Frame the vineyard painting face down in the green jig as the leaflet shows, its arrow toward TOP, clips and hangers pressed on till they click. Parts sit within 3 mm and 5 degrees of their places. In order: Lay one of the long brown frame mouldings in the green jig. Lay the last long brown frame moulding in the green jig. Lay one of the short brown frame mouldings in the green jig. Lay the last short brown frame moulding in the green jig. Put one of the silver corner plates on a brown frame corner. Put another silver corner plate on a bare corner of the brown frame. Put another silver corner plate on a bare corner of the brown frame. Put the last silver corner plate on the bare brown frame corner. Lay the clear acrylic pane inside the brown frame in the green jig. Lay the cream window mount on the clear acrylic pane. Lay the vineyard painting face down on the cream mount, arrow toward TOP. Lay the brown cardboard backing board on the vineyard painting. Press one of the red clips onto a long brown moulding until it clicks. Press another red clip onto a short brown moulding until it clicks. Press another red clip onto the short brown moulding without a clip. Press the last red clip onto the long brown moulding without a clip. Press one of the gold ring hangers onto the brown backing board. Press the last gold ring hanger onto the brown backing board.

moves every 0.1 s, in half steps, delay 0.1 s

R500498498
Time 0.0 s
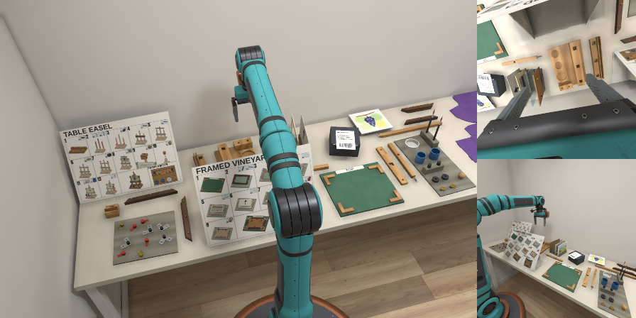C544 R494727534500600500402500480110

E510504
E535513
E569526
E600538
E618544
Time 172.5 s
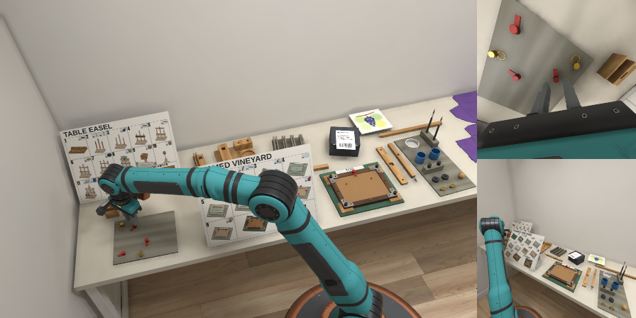C544 R378795475500600500416500555026

hold
hold
R502512499
R502526499
R500538500
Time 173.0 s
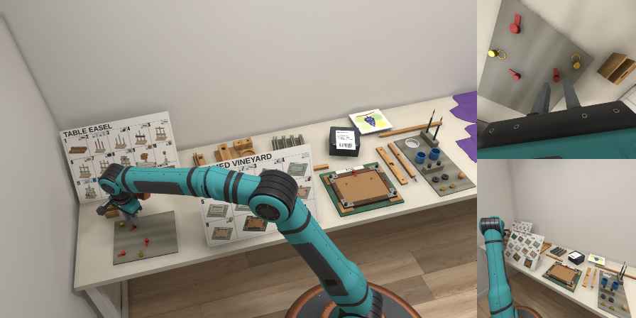C544 R378795475500600500416500555026

R500540500
R500528500
hold
hold
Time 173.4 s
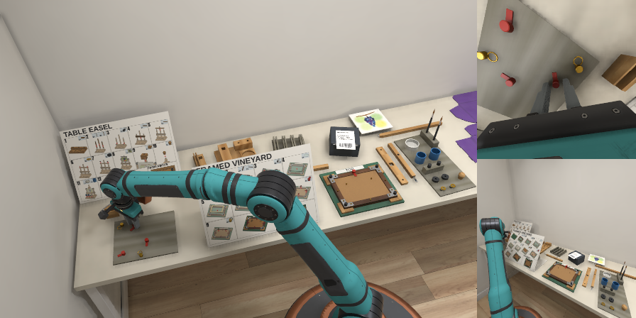C544 R378801475500600500416500555026

hold
R502498499500500500474
hold
hold
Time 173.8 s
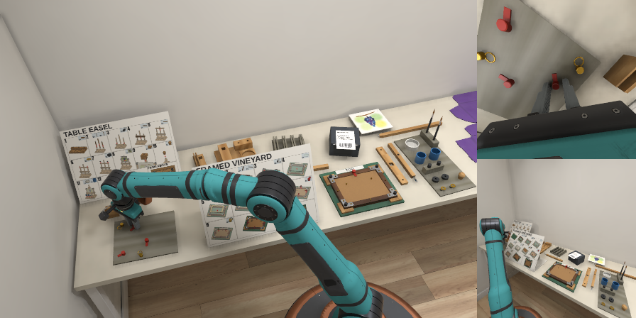C544 R378802475500600500416500555014

hold
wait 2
R503474498
R506448501
R525414517500502500500
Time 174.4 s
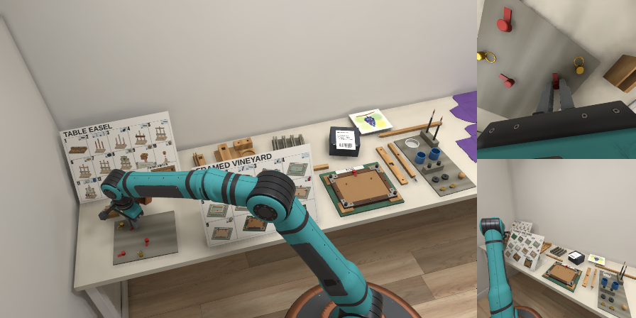C544 R378801475500600500416500555013

R549392537500506500500
R576388565498510501500
R598396581500512500500
R613404592500512500500
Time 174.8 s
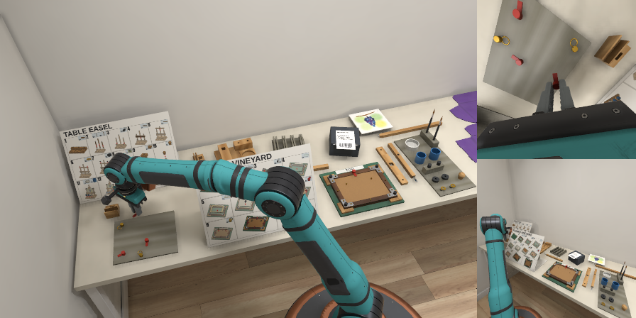C544 R385786481500600500418500558013

R619412594500512500500
R625416591500512500500
R631420588502514499500
R637426585502514499500
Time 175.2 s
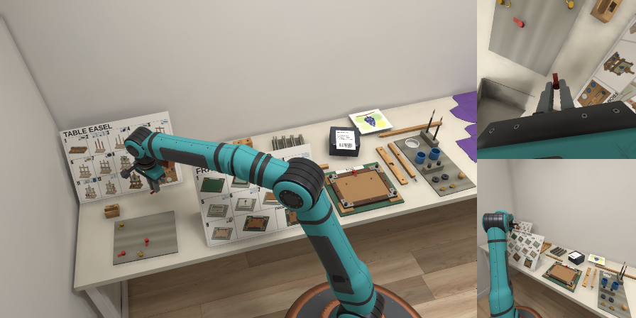C544 R404772496500600499422500563013

R644432583502514499500
R649440578502514499500
R655446574501514499500
R659454568501514499500
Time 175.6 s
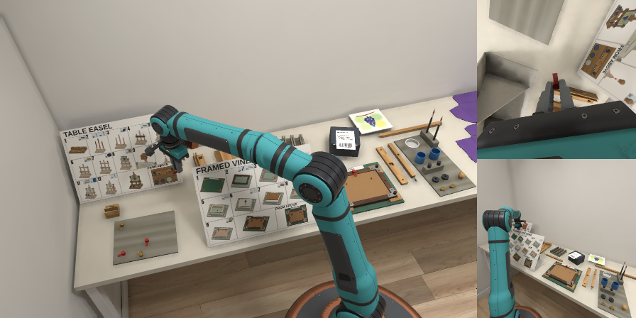C544 R426762509500600500428500569013

R662460564500514500500
R666468558500514500500
R669474551501514499500
R673482545501514499500
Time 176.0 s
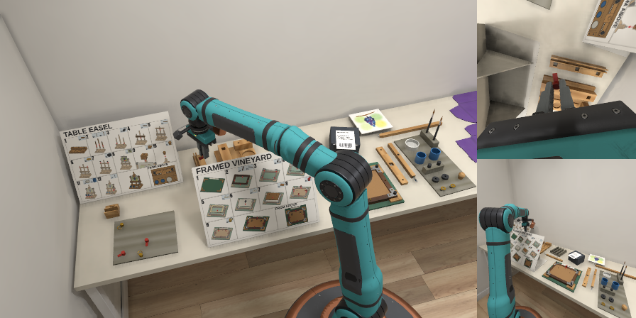C544 R451756519499600500433500574013

R674488539501512499500
R673492537501512498500
R675496536501512498500
R675498535501514498500
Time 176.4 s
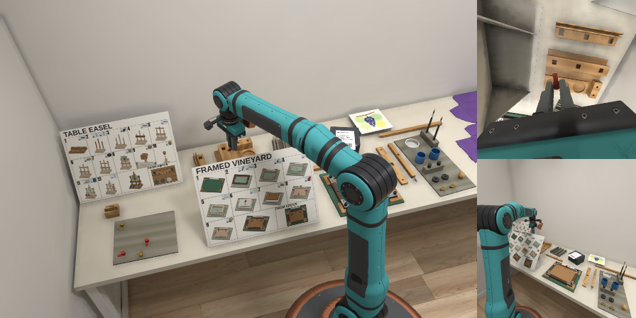C544 R474755525499600500438500578013

R678500531501514498500
R677504527501514498500
R677506523501512498500
R677510517501512498500
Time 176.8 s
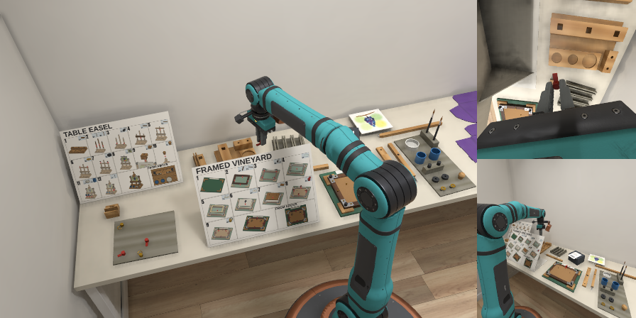C544 R505755531499600500444499583013

R679516512499512497500
R678520504499512497500
R676526500501514498500
R675530492501512498500
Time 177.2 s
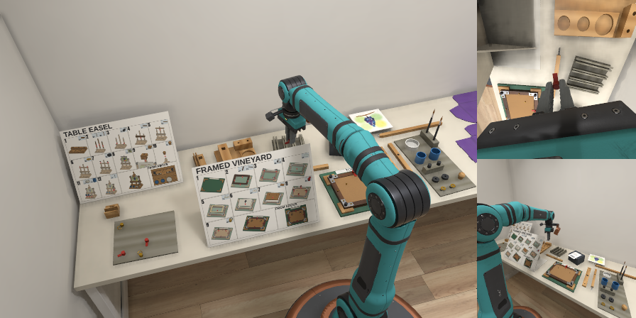C544 R532758533499600499450500586013

R674534486501512498500
R673538480501512498500
R671544475501512498500
R669548466502512496500
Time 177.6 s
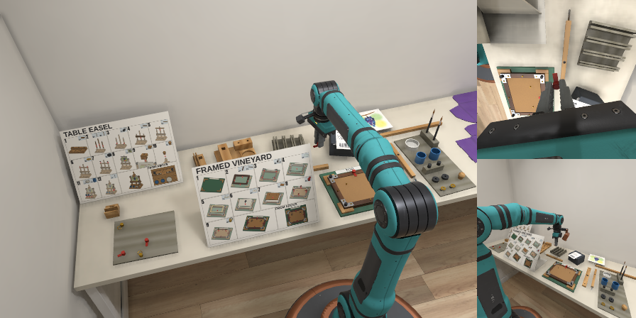C544 R559763531498600500456500590013

R668552461500512496500
R664554455500510496500
R661558453499510497500
R660560451501510498500
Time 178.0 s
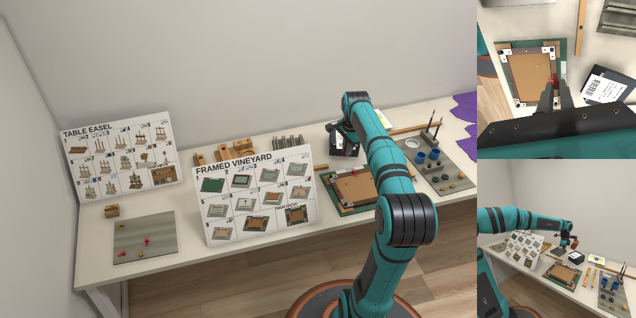C544 R585771525499600500462500592013

R659562450501510498500
R655562449501510498500
R644564452499510497500
R607564462
